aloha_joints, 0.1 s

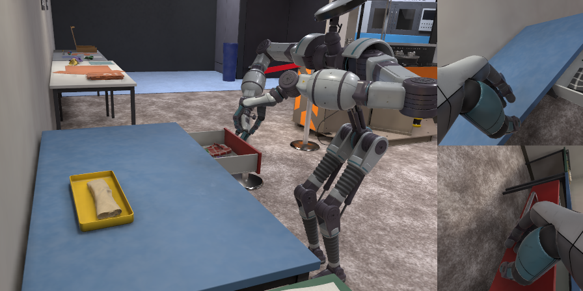R joints 86 91 -110 128 55 -7 -54, 436 -355 744, 58 -7 -81, 1 100 -9, 28, tips 21 34 153, 30 82 154, 6 82 154. L joints 103 70 -84 131 48 -51 49, 646 193 1007, 20 -9 -98, -88 42 -22, 28, tips 21 -34 154, 30 -82 154, 6 -82 155. Torso joints 451. Base. Camera 1310 1504 1433, -36 -87 -33, -93 37 4
[1.804, 1.220, -1.462, 2.282, 0.842, -0.882, 0.849, 0.24, 0.021, -0.034, 0.154, 0.030, -0.082, 0.154, 0.006, -0.082, 0.155, 1.497, 1.593, -1.911, 2.239, 0.953, -0.126, -0.944, 0.24, 0.021, 0.034, 0.153, 0.030, 0.082, 0.154, 0.006, 0.082, 0.154, 0.451, 0.000, 0.000, 0.000]

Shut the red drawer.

[1.804, 1.220, -1.462, 2.281, 0.842, -0.881, 0.849, 0.24, 0.021, -0.034, 0.154, 0.030, -0.083, 0.155, 0.006, -0.083, 0.155, 1.503, 1.566, -1.881, 2.210, 1.072, -0.143, -1.036, 0.24, 0.021, 0.034, 0.153, 0.030, 0.083, 0.154, 0.006, 0.082, 0.154, 0.451, 0.000, 0.000, 0.000]
